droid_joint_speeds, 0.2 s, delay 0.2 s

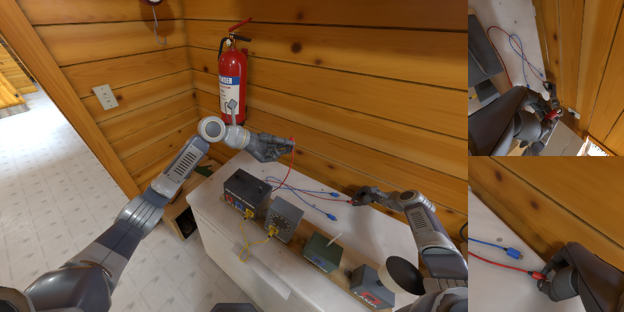R joints 70 56 -65 40 78 -48 -22, 537 -567 19, 8 25 -96, 94 -33 -1, 1, tips 15 35 124, 16 58 126, 7 44 63, -10 43 56, -22 42 51. L joints 6 60 -43 82 81 -68 119, 501 -169 390, -20 -97 15, -40 22 89, 7, tips 14 -43 123, 23 -67 125, 6 -64 125, -10 -43 56, -22 -42 51. Torso joints 670. Base. Head 0 42. Camera 120 -2 687, 74 0 -67, 0 -100 0

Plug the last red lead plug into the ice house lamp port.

[0.01, 0.00, 0.00, 0.01, 0.00, -0.01, 0.00, 1.00, -0.005, -0.025, 0.013, -0.006, 0.028, 0.014, 0.000, 0.005, 0.001, 0.000, 0.000, 0.000, -0.003, 0.004, -0.009, 0.00, 0.00, 0.00, 0.01, 0.00, 0.00, 0.00, 1.00, 0.000, 0.000, 0.000, 0.000, 0.000, 0.000, 0.000, 0.000, 0.000, 0.000, 0.000, 0.000, 0.000, 0.000, 0.000, 0.000, -0.002, -0.001, 0.00, 0.00, 0.00]
